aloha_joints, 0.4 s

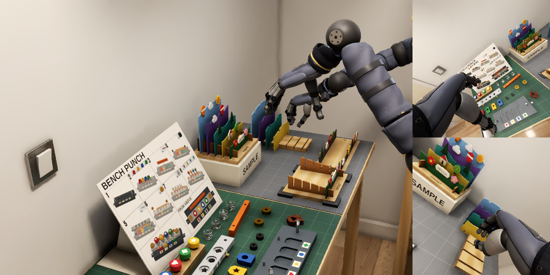R joints 52 42 -77 102 13 -60 72, 592 -150 122, 22 2 -98, 97 6 22, 13, tips 15 33 125, 21 61 125, 4 60 125, -12 61 122, -28 64 110. L joints 3 73 39 118 79 -100 17, 404 459 432, 0 0 -100, -100 0 0, 96, tips 15 12 123, 21 -106 124, 4 -106 125, -13 -107 122, -28 -104 102. Torso joints 812. Base. Camera 50 1599 929, 42 -80 -43, -89 -45 -4
[0.056, 1.272, 0.677, 2.060, 1.381, -1.742, 0.296, 1.00, 0.015, 0.012, 0.123, 0.021, -0.106, 0.124, 0.004, -0.106, 0.125, -0.013, -0.107, 0.122, -0.028, -0.104, 0.102, 0.910, 0.725, -1.346, 1.787, 0.235, -1.046, 1.252, 0.13, 0.015, 0.033, 0.125, 0.021, 0.061, 0.125, 0.004, 0.060, 0.125, -0.012, 0.061, 0.122, -0.028, 0.064, 0.110, 0.812, 0.000, 0.000, 0.000]

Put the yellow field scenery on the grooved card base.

[0.055, 1.272, 0.677, 2.060, 1.381, -1.743, 0.295, 1.00, 0.015, 0.012, 0.123, 0.021, -0.106, 0.124, 0.004, -0.106, 0.125, -0.013, -0.107, 0.122, -0.028, -0.104, 0.102, 0.934, 0.728, -1.337, 1.587, 0.273, -0.850, 1.183, 0.13, 0.015, 0.033, 0.125, 0.021, 0.061, 0.125, 0.004, 0.060, 0.125, -0.012, 0.061, 0.122, -0.028, 0.064, 0.110, 0.812, 0.000, 0.000, 0.000]
